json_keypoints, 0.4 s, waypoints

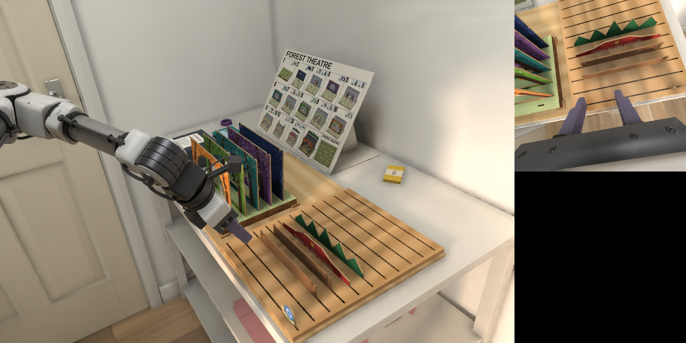R 640 62 110, 51 1 -86, 1 -100 -1, 48. Base. Camera 408 -507 591, 39 77 -50, 86 -50 -9
{"arm": {"points": [578.7, 60.7, 213.1, 639.2, 96.0, 109.9, 639.8, 27.6, 109.5]}, "base": [0.0, 0.0, 0.000]}

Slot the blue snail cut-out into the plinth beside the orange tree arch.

{"arm": {"points": [562.2, -93.7, 178.6, 622.7, -58.5, 75.2, 623.2, -126.9, 74.9]}, "base": [0.1, 0.2, 0.000]}
